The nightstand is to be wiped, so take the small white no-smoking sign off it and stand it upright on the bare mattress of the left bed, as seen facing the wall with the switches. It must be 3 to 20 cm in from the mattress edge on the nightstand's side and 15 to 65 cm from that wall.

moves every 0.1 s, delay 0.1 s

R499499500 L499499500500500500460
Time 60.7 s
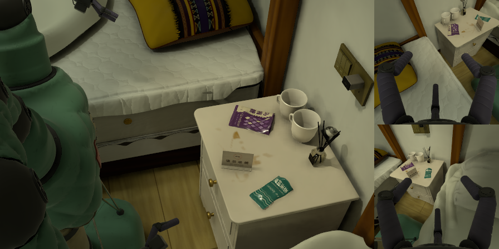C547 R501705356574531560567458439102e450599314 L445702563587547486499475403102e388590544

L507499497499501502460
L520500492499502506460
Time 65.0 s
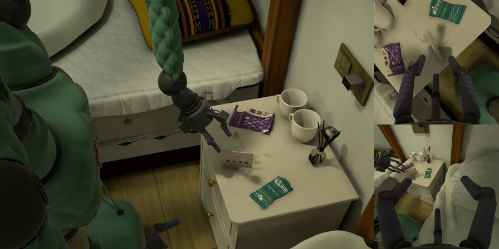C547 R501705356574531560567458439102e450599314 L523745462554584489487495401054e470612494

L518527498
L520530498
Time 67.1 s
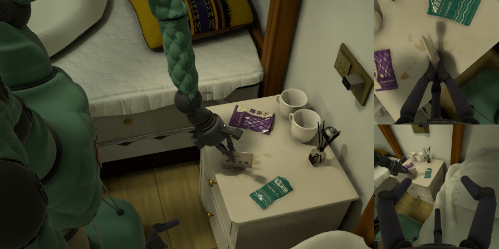C547 R501705356574531560567458439102e450599314 L533760460554584489487496401008e476629491

hold
L500497500
L499490500
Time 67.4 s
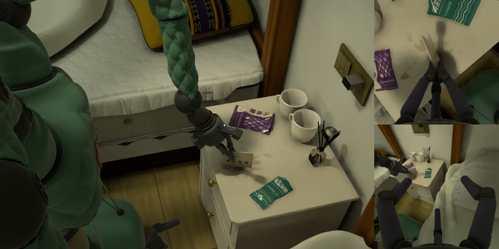C547 R501705356574531560567458439102e450599314 L533760460554584489487496401007e476629491

L498482501
L496471501
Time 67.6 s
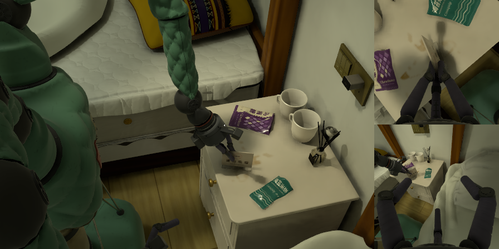C547 R501705356574531560567458439102e450599314 L533760460554584489487496401007e476628491

L493465502
L490464501
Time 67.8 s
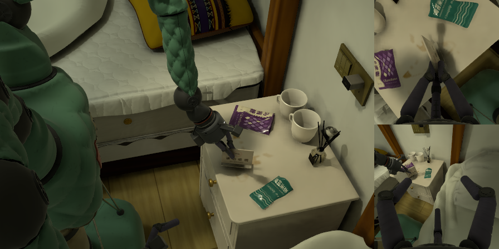C547 R501705356574531560567458439102e450599314 L533756461554584489487496401007e475624491

L489469502
L491479501
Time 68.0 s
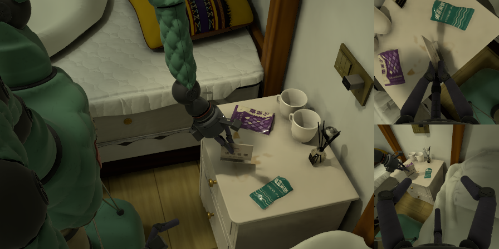C547 R501705356574531560567458439102e450599314 L531750461554584489487496401007e474619492

hold
hold
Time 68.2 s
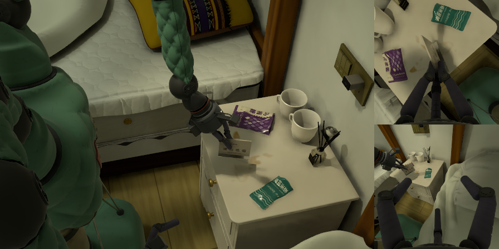C547 R501705356574531560567458439102e450599314 L530746461554584489487496401007e472615492

hold
hold
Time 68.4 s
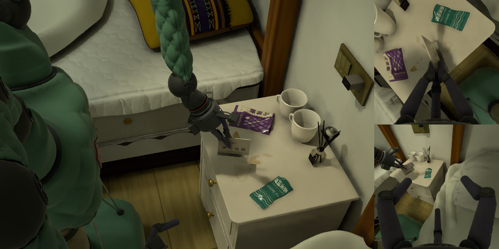C547 R501705356574531560567458439102e450599314 L529745461553584489487496401007e472614492

L497495515
L493491531500499499500
L489488550499496499500
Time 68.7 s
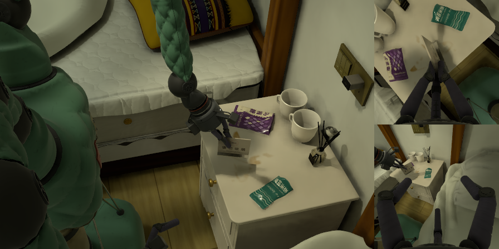C547 R501705356574531560567458439102e450599314 L529745461553584489487496401007e472614493

L486486561499493500500
L485487567500489500500
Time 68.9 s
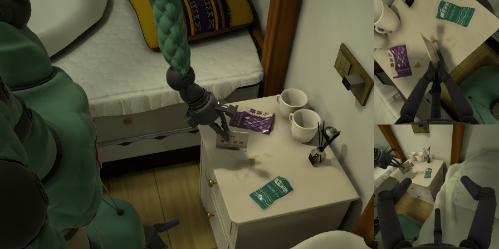C547 R501705356574531560567458439102e450599314 L528743468554583490488496401007e469612498

L485488570500487500500
L484490571501485500500e479489538
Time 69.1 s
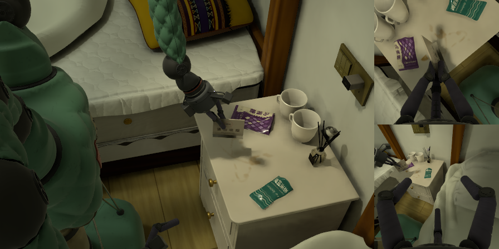C547 R501705356574531560567458439102e450599314 L525741479555583492493495400007e465610505

L484491573500484500500
L484494573500482500500
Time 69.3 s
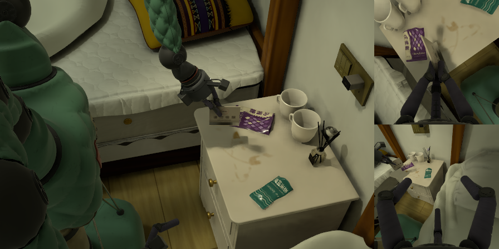C547 R501705356574531560567458439102e450599314 L523740490555583496501495400007e461608511

L484495573500481500500
L483497573501480500500
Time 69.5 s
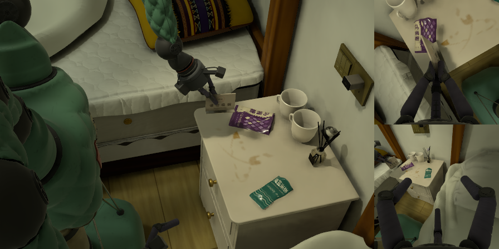C547 R501705356574531560567458439102e450599314 L520739502555583501511495401007e457607517

L483498573501480501500
L483500573501480501500
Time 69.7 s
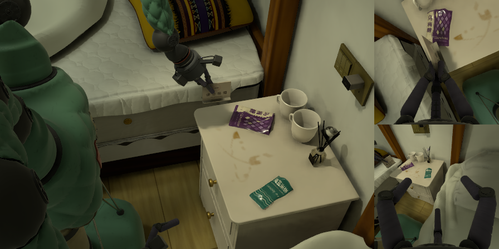C547 R501705356574531560567458439102e450599314 L517738513555583507521495402007e453606522

L484500573500480500500
L483502573500480500500
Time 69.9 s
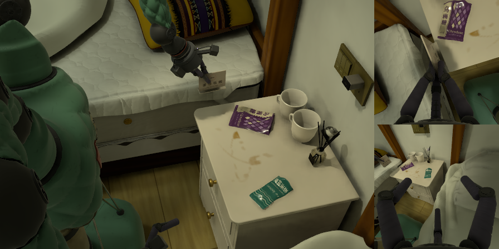C547 R501705356574531560567458439102e450599314 L514738525553583514532495405007e450606526

L483503572500481500500
L483506572501482500500
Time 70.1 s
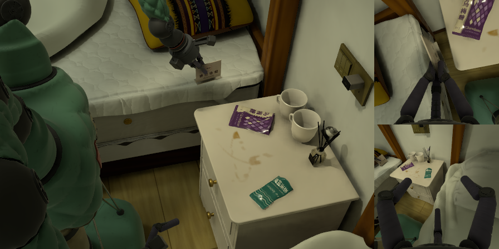C547 R501705356574531560567458439102e450599314 L511739537552583519542495409007e447607529

L483509571501483500500
L483513570500484500500
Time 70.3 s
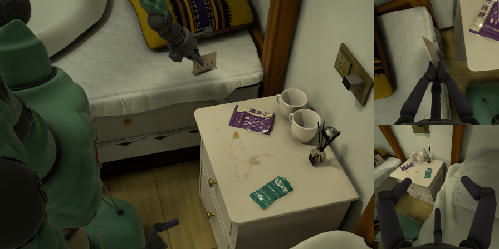C547 R501705356574531560567458439102e450599314 L509740549549583525551495414007e444609533

L484517569500486500500
L485524563500489500500
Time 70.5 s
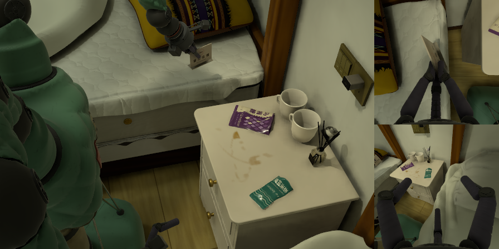C547 R501705356574531560567458439102e450599314 L506742560547583529559495419007e442611536

L487531556501492500500
L489537542
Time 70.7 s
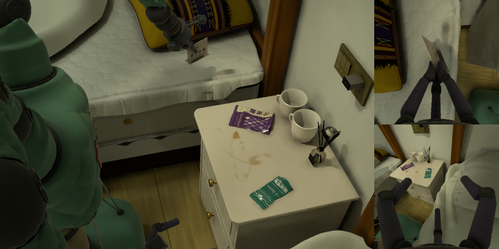C547 R501705356574531560567458439102e450599314 L503745571545584532564495424007e440616540

L492539529
L495537516
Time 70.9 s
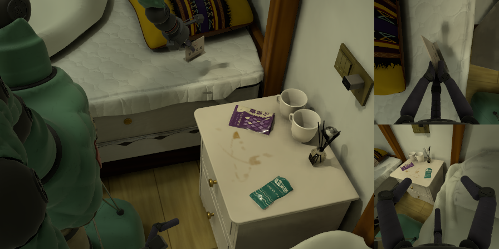C547 R501705356574531560567458439102e450599314 L501751579543584534567495426007e439622542

L498533507
L499525502500500500500
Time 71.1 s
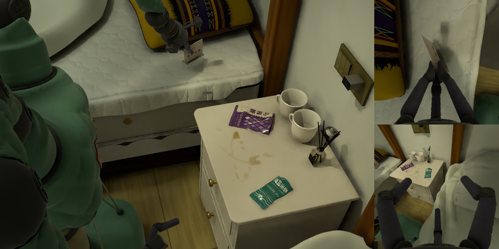C547 R501705356574531560567458439102e450599314 L500758582543584534567495426007e439629544

L499517500
L499509499
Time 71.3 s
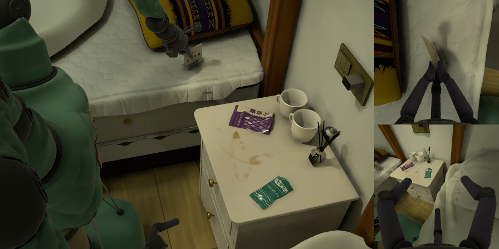C547 R501705356574531560567458439102e450599314 L500763583543584534567495426007e440634544

hold
hold
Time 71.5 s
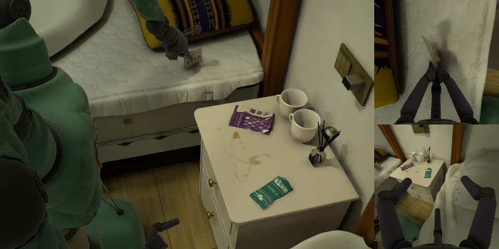C547 R501705356574531560567458439102e450599314 L500765583543584534567495426007e440636544

hold
hold
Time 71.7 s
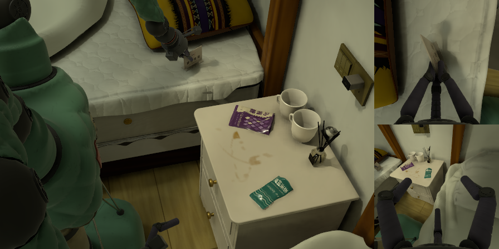C547 R501705356574531560567458439102e450599314 L500766583543584534567495426007e440636544

hold
hold
L500499499
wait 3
L500498500500500500540
L500498500500500500540
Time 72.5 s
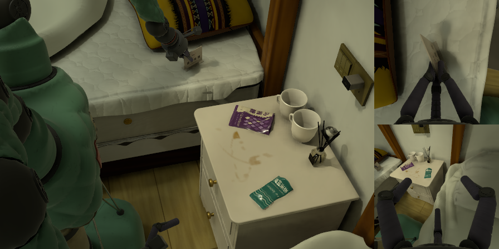C547 R501705356574531560567458439102e450599314 L500766583543584534567495426007e440636544

L500498500500500500540
L499498500500500500540
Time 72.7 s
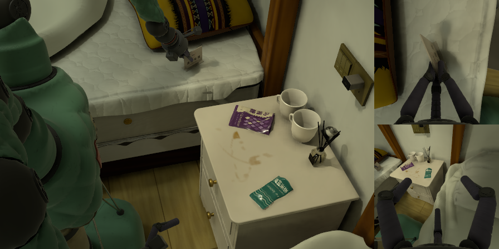C547 R501705356574531560567458439102e450599314 L500766583543584534567495426010e440636544

L499498500500500500539
hold
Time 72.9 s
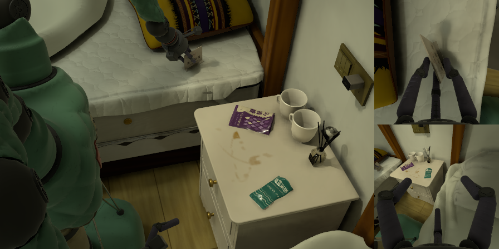C547 R501705356574531560567458439102e450599314 L500766583543584534567495426042e440636544

hold
hold
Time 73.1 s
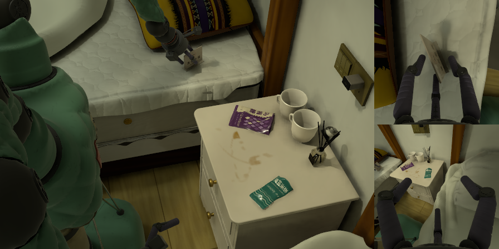C547 R501705356574531560567458439102e450599314 L500766583543584534567495426055e440636544

L497493497
L492483494
L486470489
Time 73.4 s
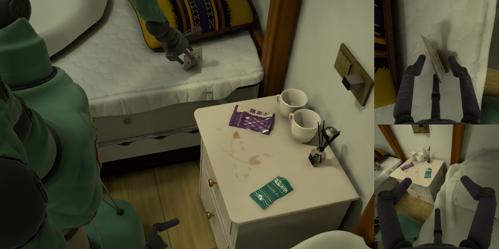C547 R501705356574531560567458439102e450599314 L500766583543584534567495426055e440636544

L480457485
L478450483
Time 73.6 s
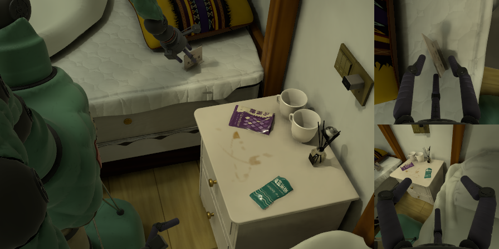C547 R501705356574531560567458439102e450599314 L498762581543584534567496426055e439632544

L478446484
L481449486
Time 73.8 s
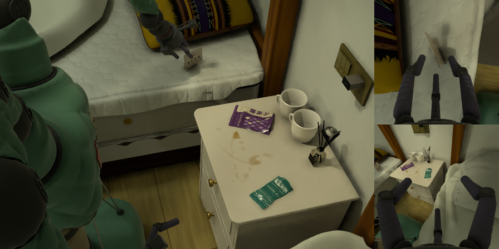C547 R501705356574531560567458439102e450599314 L495754579543583534567496426055e436623543

L485455489
L490466493
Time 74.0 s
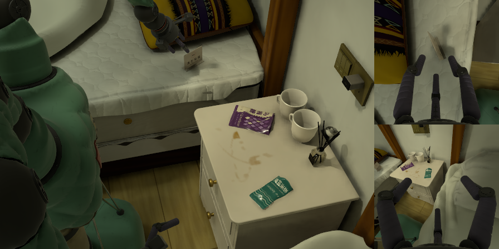C547 R501705356574531560567458439102e450599314 L492746576543583534567496426055e433615542

L494480496
hold
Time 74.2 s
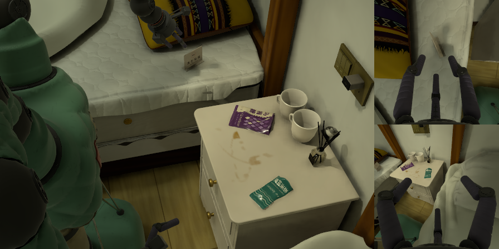C547 R501705356574531560567458439102e450599314 L490739575543583534567496426055e431608541

hold
hold
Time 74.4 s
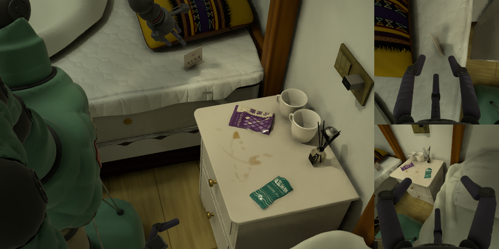C547 R501705356574531560567458439102e450599314 L489737574543584534567496426055e430607540

hold
hold
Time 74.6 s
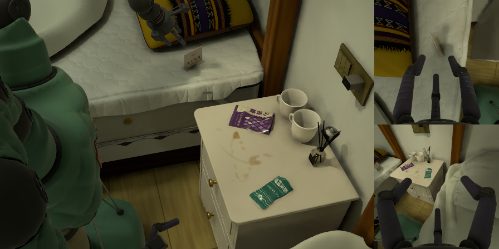C547 R501705356574531560567458439102e450599314 L489737574543584534567495426055e430607540

hold
hold
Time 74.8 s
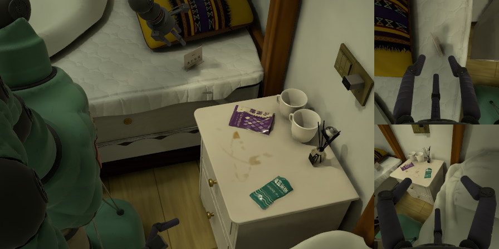C547 R501705356574531560567458439102e450599314 L489737574543584534567495426055e430607540

hold
hold
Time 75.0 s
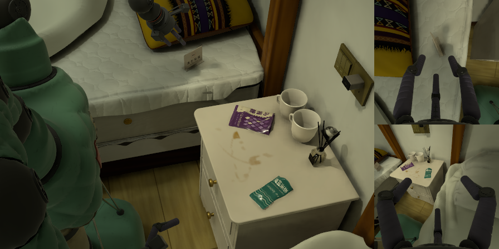C547 R501705356574531560567458439102e450599314 L489737574543584534567495426055e430607540

hold
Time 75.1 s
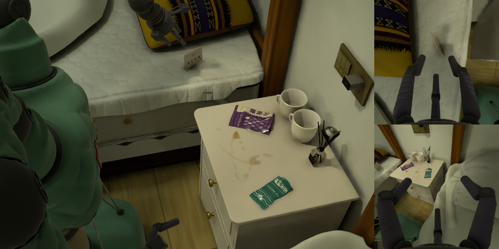C547 R501705356574531560567458439102e450599314 L489737574543584534567495426055e430607540

hold
hold
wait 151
done
